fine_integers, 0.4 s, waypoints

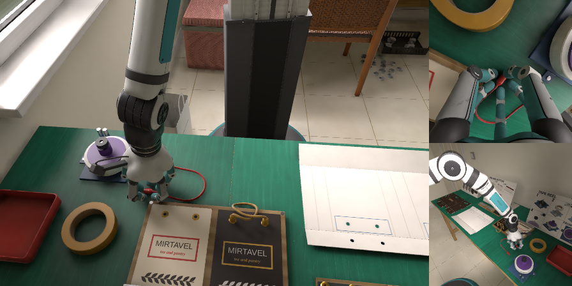R 541 -369 17, 2 -15 -99, -84 53 -10, 27, tips 0 -22 147, 21 -7 147, 13 17 147, -13 17 146, -19 -6 146. Base. Camera 929 -216 615, -66 1 -76, 5 100 -3
54109,-36851,1744,14877,-27021,2179,2740,0,-2204,14688,2123,-713,14667,1276,1729,14690,-1265,1748,14643,-1947,-624,14595,0,0,0

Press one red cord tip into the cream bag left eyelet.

54068,-36853,1288,14835,-26991,2157,1519,0,-1449,14694,1516,-476,14681,824,1122,14706,-930,1274,14671,-1487,-459,14715,8,1,1
